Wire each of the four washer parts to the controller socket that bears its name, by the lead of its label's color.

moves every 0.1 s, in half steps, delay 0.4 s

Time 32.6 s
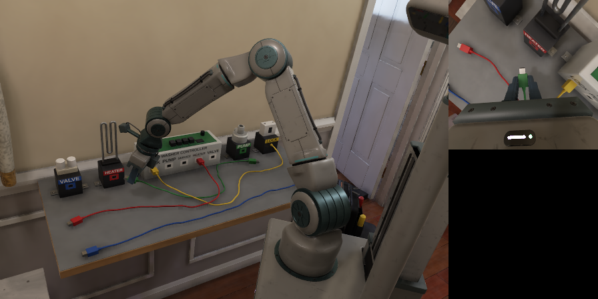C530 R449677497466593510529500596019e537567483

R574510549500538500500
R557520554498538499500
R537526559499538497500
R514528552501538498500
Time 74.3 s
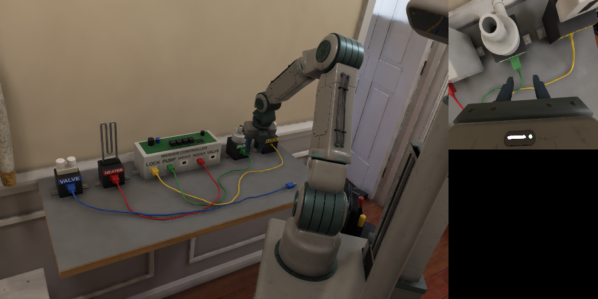C530 R545678557494597524598501518041e576561485

R534500463503538499500
R534500463503538499500
R536500464501538498500
R536502464501536498500
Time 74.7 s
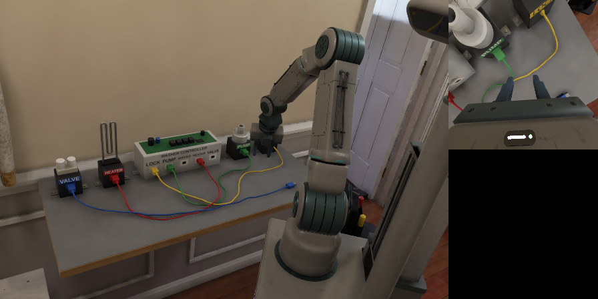C530 R551677551500597525600502494041e574557479

R534502463501536498500
R537502462501538498500
R537504462501538498500
R536506464501538498500
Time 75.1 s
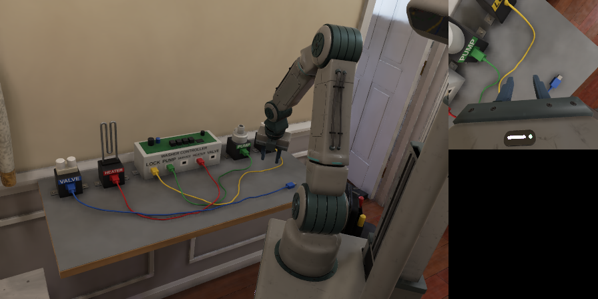C530 R558677543508596526595501467041e570554473

R536508464501538498500
R537512466501538498500
R531518475501536498500
R525522483501536498500
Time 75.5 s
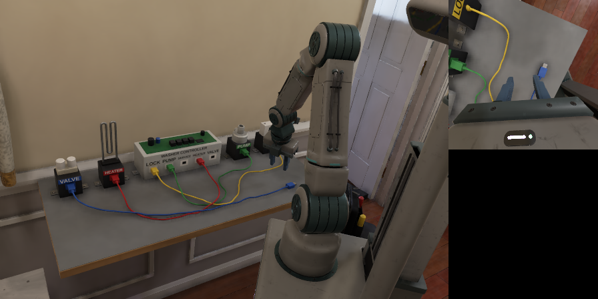C530 R567678534516596523580501441041e566551468

R515520491501532498500
R508514497499526497500
R503506499499516497500
hold
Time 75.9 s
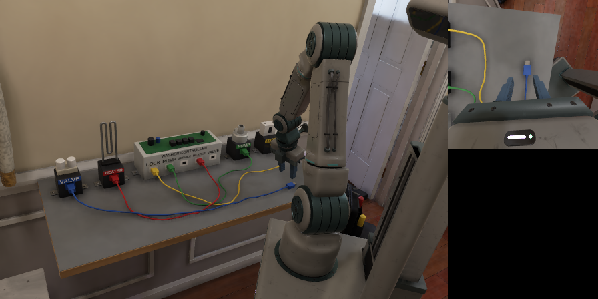C530 R573681528523596518562501421041e564552468

hold
R504518502502494501500e506506516
R508536506502488501500e500516533
R511546509e490522542
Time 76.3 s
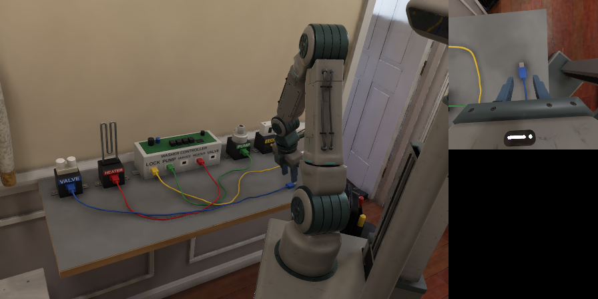C530 R575683528526595515551499414041e562553471

R509542509e484524539
R506530505e487518529
R505518502e492512518
Re497506507
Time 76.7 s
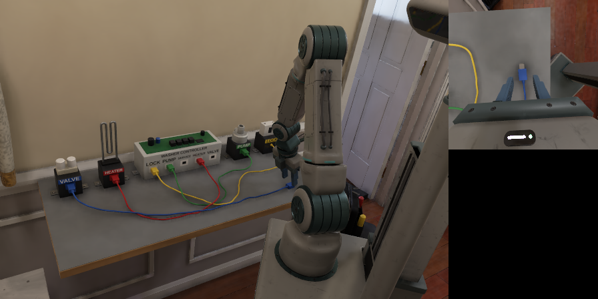C530 R576689529525595517555500417041e561556476

hold
hold
R500500500500500500460
hold
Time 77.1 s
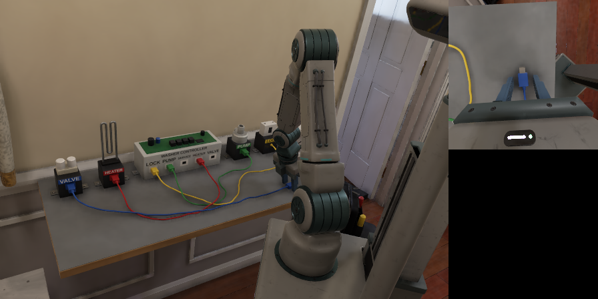C530 R577694530525595517555500417041e559559481

hold
hold
hold
hold
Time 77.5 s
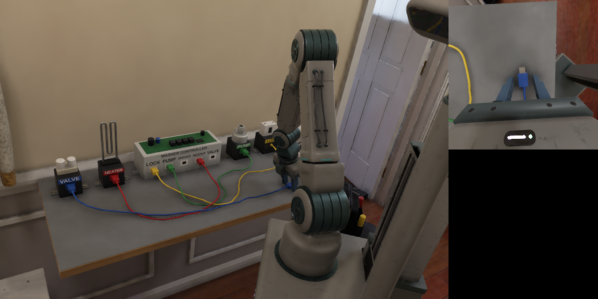C530 R577694530525595517555500417026e560559481

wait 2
R500488500500498500500
R498476499500496500500
R494460499500488500500
R486450502500478500500
R471444502498468499500
R453446503498462499500
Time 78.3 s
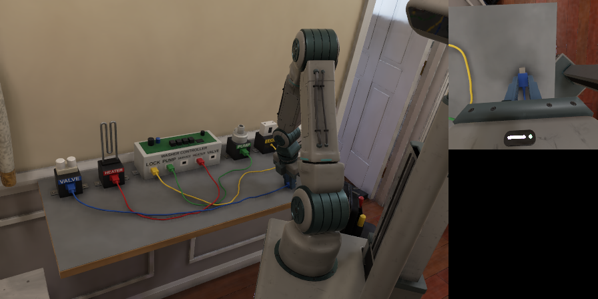C530 R577691530525595517556500417019e561557479

R437460504500460500500
R428476505499460502500
R421490506499460502500
R419496505500462500500
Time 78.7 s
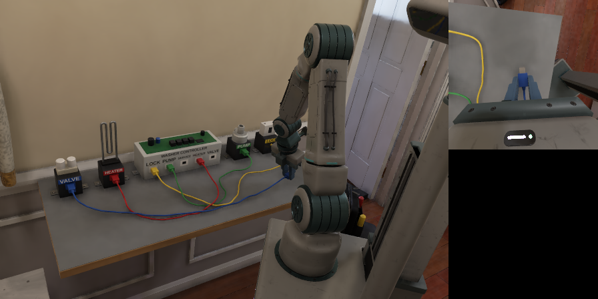C530 R571680530521595522572500431019e565552468

R418500502500462500500
R418500502500460500500
R420500503499460502500
R419500505499460502500
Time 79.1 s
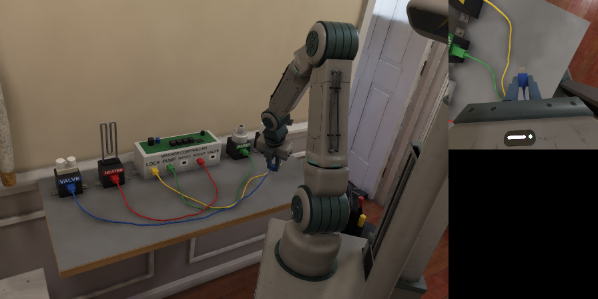C530 R555677531514595527589500454019e563551465

R419502505500460500500e494508519
R420504508500460500500
R424510514501460503500
R426516519501460503500
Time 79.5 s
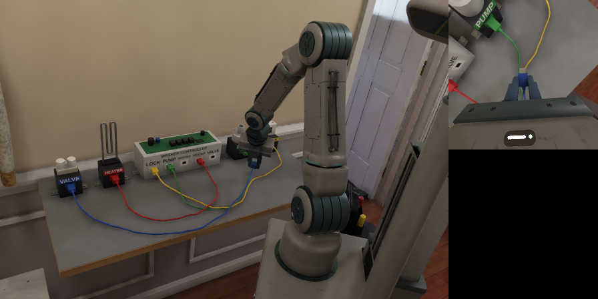C530 R538677532506595529598500481019e560552467

R433522527500460500500
R444524532500462500500
R460524530500462500500
R473522525500462500500
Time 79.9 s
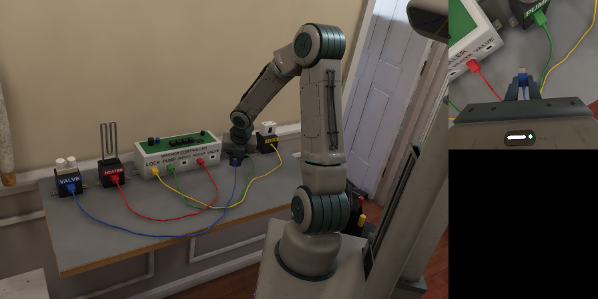C530 R522679535497595530599500511019e558555473

R485514518500464500500
R491510511499470502500
R496504505501484503500
hold
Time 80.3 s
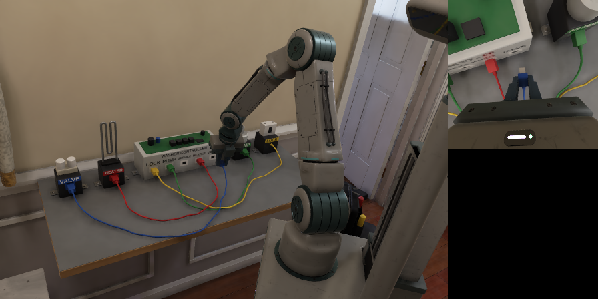C530 R513683540490595528594500534019e557559481

hold
hold
R497500512500498500500
R493502521502498501500
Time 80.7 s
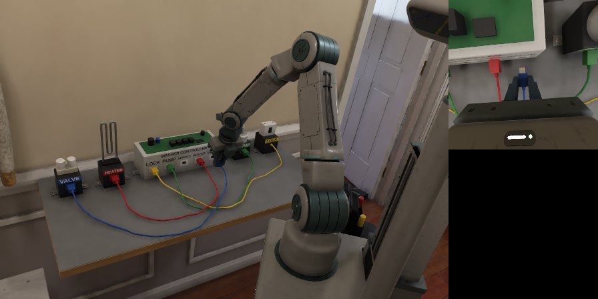C530 R511685542484595526587500550019e561562487

R492502523
R492500518
R491500516
R491500516
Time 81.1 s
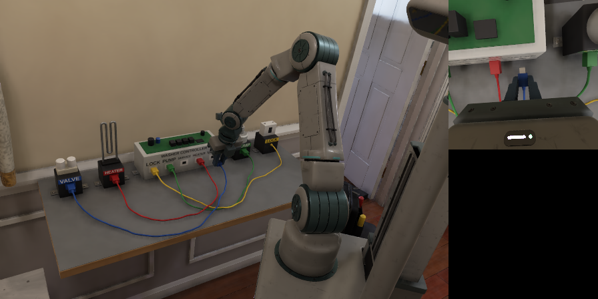C530 R511686544484595526586500551019e561563488

R491500516502500501500e501510512
R489502519
R485502524
R483502527502500501500
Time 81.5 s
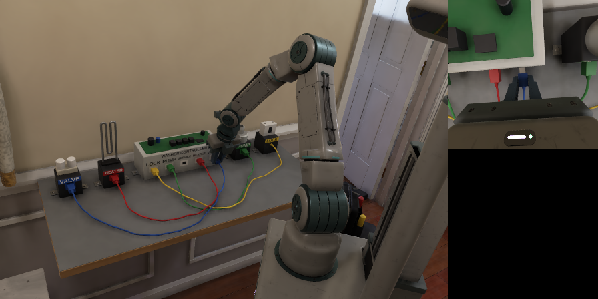C530 R509686548484595527586500551019e561565490

R484502526505500504500
R489502519508500506500
R493502510505500504500
R500502500500500500500
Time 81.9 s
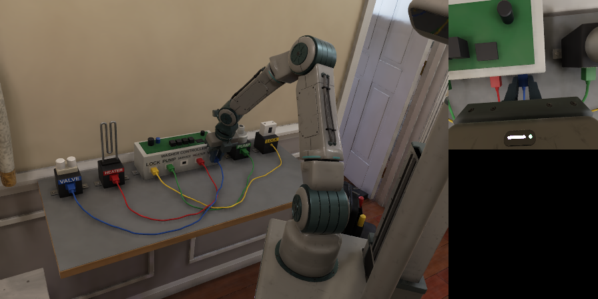C530 R508685550485595526586500551019e561567492

R502500496
hold
hold
R501500498500500500519
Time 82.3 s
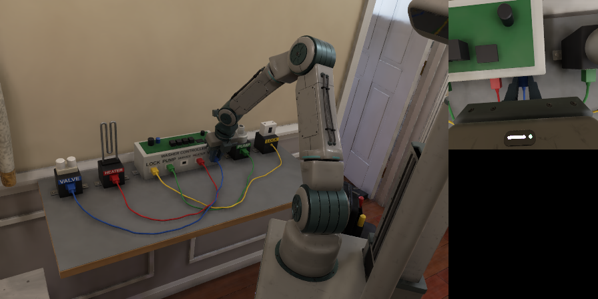C530 R508685550484595527586500551019e561566492

hold
hold
hold
hold
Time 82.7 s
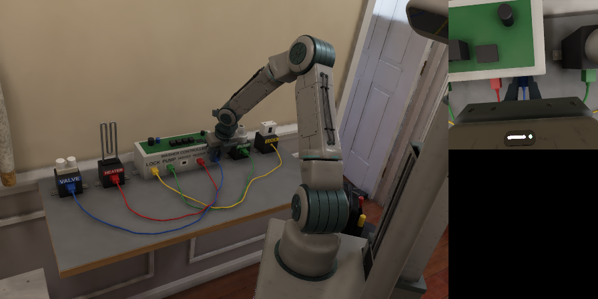C530 R508686550484595527586500550021e561566491

hold
R503488493
R508474486
R513456477
R515444467498500499500
R519434454
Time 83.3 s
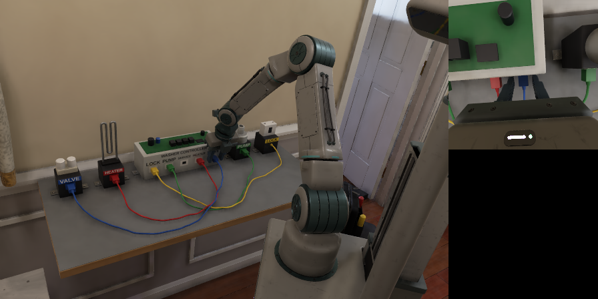C530 R508685550484595527586500551038e561565491

R522428446498500499540
R524428438498500499540
R523432436498500499540e527458411
R521440439498500499536e520464412
